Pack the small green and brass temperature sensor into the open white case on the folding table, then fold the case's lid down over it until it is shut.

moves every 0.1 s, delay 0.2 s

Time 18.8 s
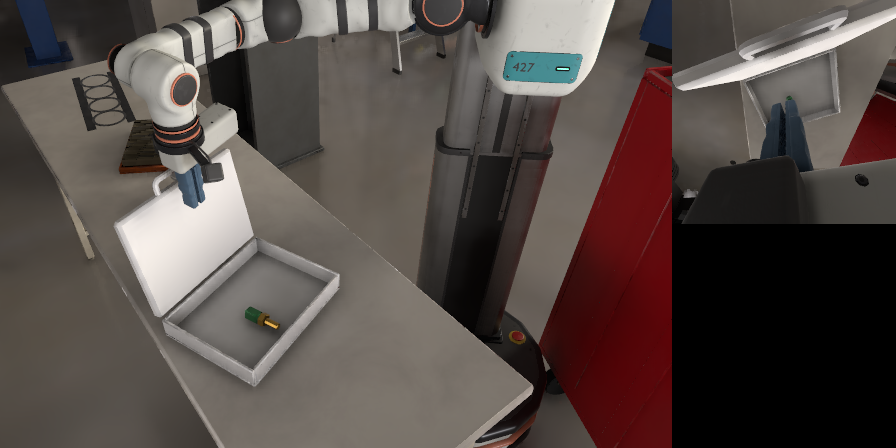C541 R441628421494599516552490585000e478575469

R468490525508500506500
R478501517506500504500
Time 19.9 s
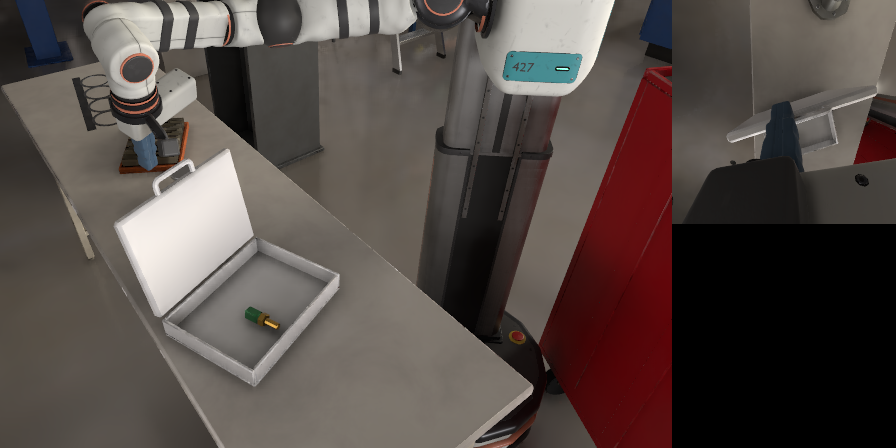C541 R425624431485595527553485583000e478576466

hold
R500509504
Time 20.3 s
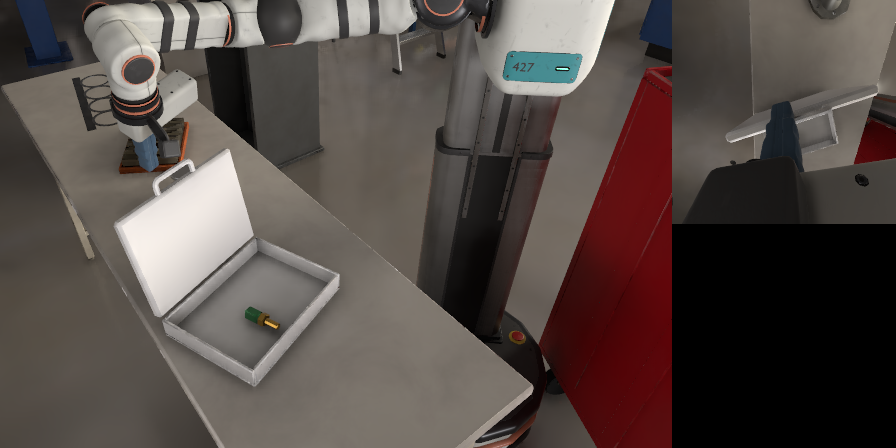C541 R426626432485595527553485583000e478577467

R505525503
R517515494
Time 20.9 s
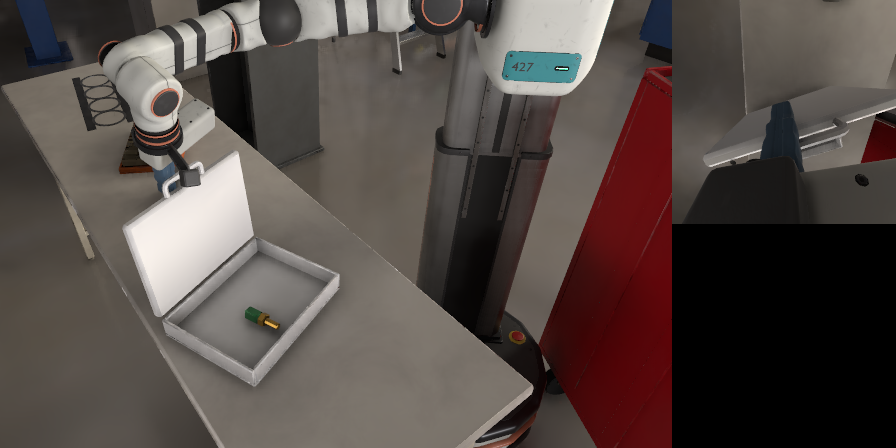C541 R435636428486596526553486583000e478577470

R543506475496500497500
R542510474495500497500
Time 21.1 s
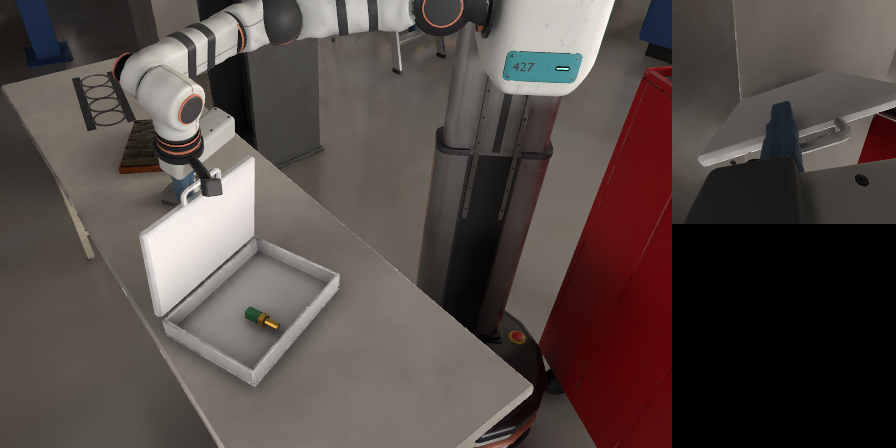C541 R445637422487596524553486584000e478578470

R541514475496500496500
R539520476496500496500
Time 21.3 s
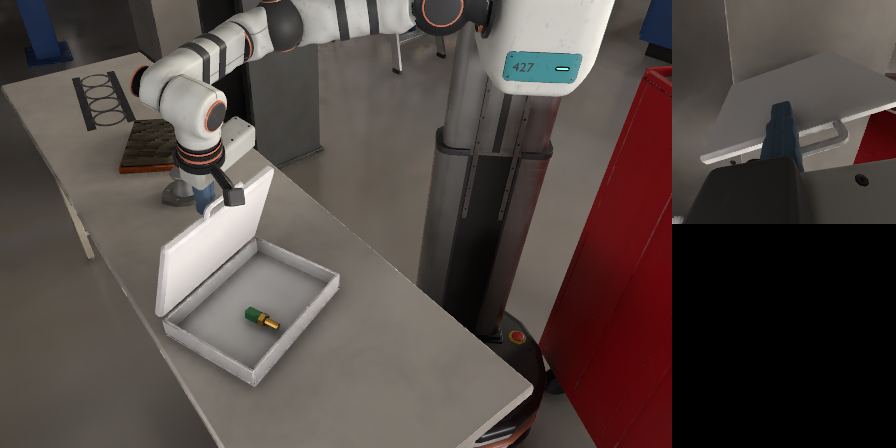C541 R454640417489597521553488584000e479582469

R537526477495500496500
R533531479495500497500
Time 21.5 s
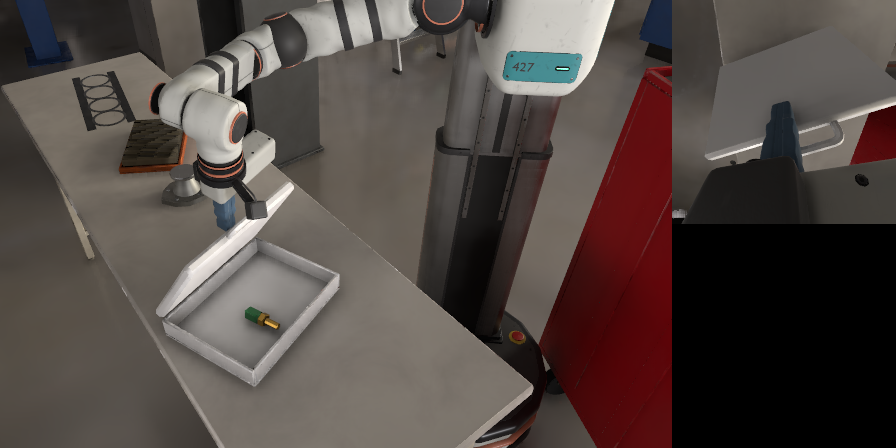C541 R462644412491598518553489584000e481589467

R529534482496499497500
R525538485496499497500
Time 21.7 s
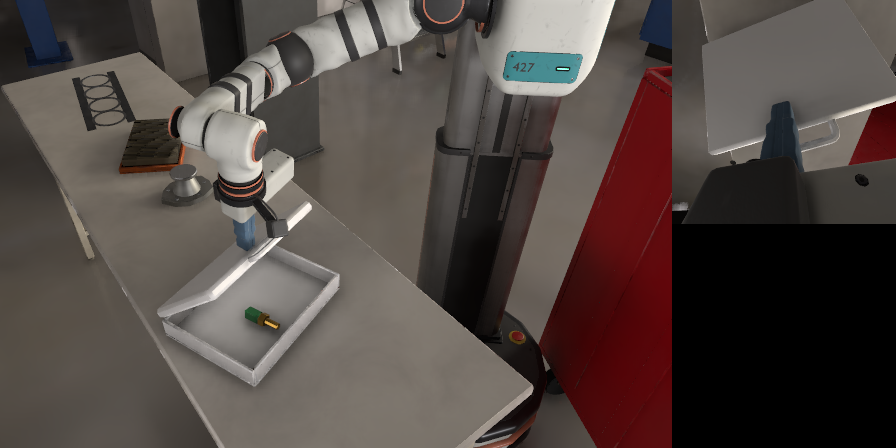C541 R469651407494599515553491584000e484596465

R521539487496500497500
R516536491497500498500
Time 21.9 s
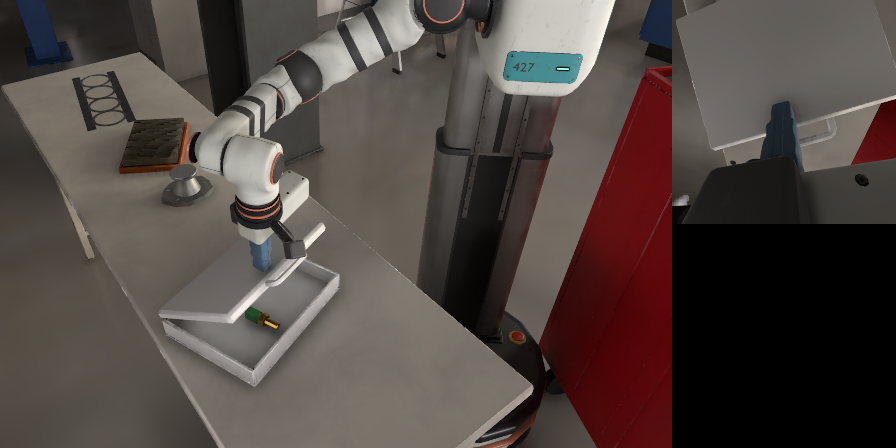C541 R475659404496599512552492585000e487603463

R510531494498500499500
R506523497
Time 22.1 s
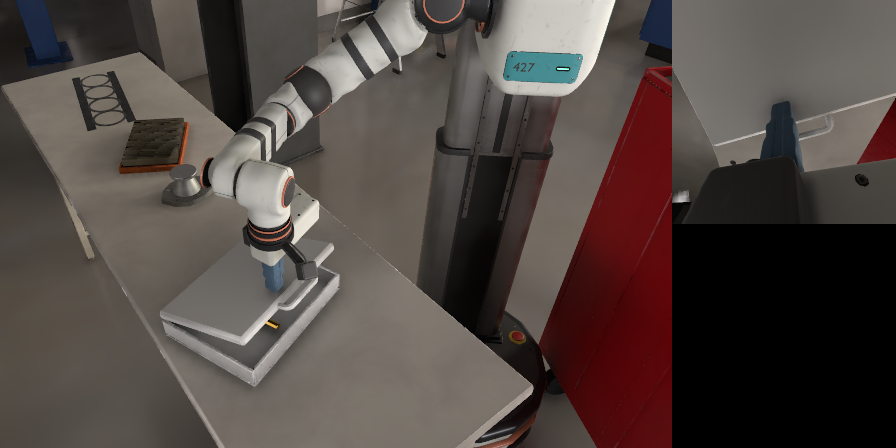C541 R478668402498599510552493585000e491608462

R504515499499500500500
R503511499
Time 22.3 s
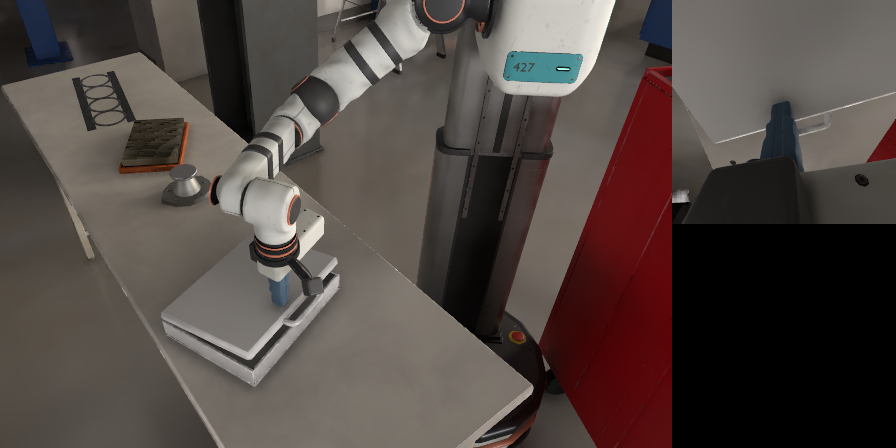C541 R480673401498600509552493585000e493611461

R502509500499500500500
R501505500
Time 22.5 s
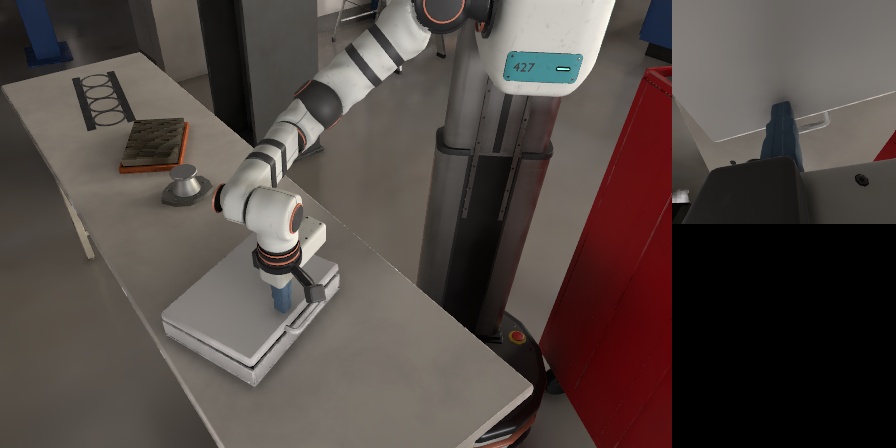C541 R480676401498600509552494585000e494612461

hold
hold
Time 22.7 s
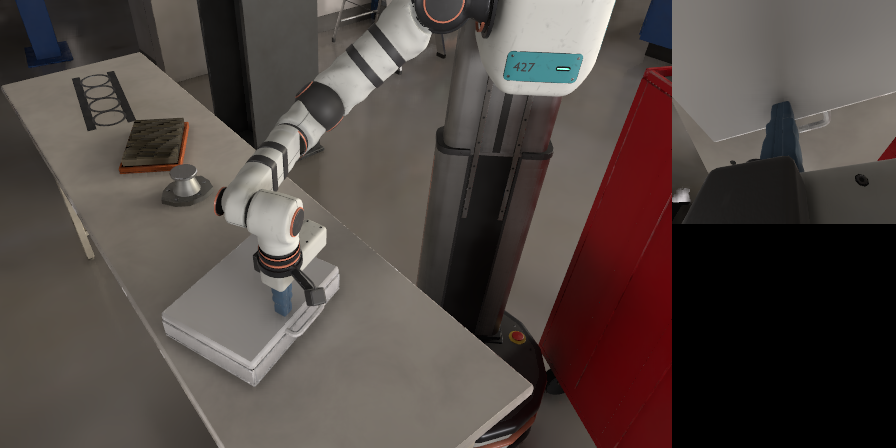C541 R480677401498600508552495585000e494612461

R501493500
R502482501501500500540
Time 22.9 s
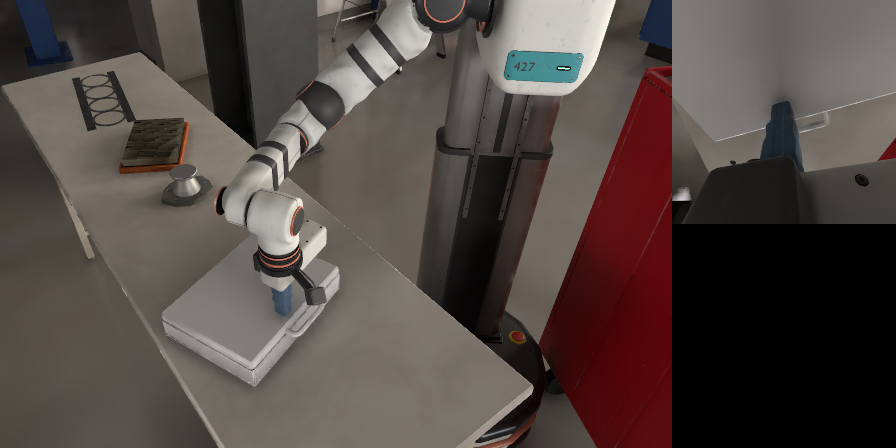C541 R480677401498600507552495585000e494612461

R504468502500500500540
R507459505500500500540
